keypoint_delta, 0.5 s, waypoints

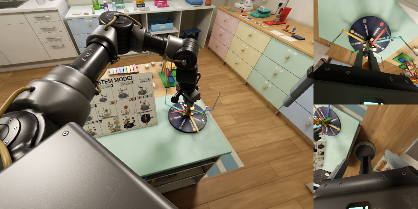R 327 211 167, 0 100 0, 81 0 -59, 110. L 155 508 464, 21 97 15, -54 -2 84, 16. Base. Head 36 48. Camera 682, 0 74 67, 100 0 0

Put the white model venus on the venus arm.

R500500500 L500498501493500510507500488 B500500500
